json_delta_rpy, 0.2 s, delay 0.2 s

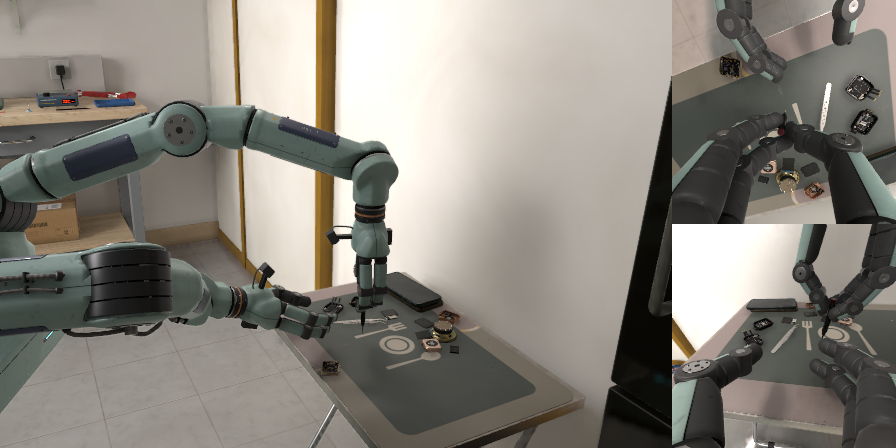R 671 248 65, 77 53 -36, 54 -84 -8, 68, tips 0 -40 177, 15 54 178, -15 46 178. L 783 230 100, 0 -1 -100, -19 98 -1, 0, tips 0 10 176, 15 -10 178, -15 2 174. Camera 708 -881 668, 1 94 -34, 100 0 2

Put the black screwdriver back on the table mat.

{"right": {"grip": 0.45}, "left": {"position": {"x": -1.7, "y": -1.6, "z": -2.0}, "rotation": {"roll": 0.3, "pitch": 0.4, "yaw": -19.4}}}
